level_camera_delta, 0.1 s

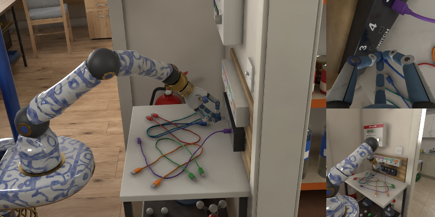R 153 811 1408, 67 74 -1, -74 67 2, 7, tips 0 -8 145, 13 6 146, -12 5 146. Base. Camera 1763, -3 48 88, 100 6 0

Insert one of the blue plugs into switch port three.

R508500501500499501493t500500500i485498493m515498493
